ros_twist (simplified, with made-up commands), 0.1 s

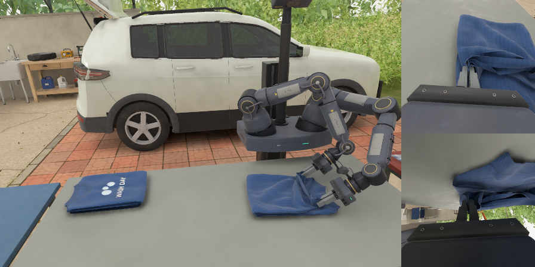R 341 -15 42, -4 -80 -59, 100 -8 3, 4. L 555 -38 41, -15 -79 -59, -99 16 4, 4. Base. Camera 1459 -561 747, -92 6 -38, 9 99 -5

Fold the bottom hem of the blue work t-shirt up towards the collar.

right_twist: {linear: {x: 0.000, y: 0.022, z: 0.002}, angular: {x: 0.00, y: 0.00, z: 0.00}}
right_gripper: {position: 0.000}
left_twist: {linear: {x: -0.001, y: 0.035, z: 0.000}, angular: {x: 0.00, y: 0.00, z: 0.00}}
left_gripper: {position: 0.000}
cmd_vel: {linear: {x: 0.000, y: 0.000}, angular: {z: 0.00}}
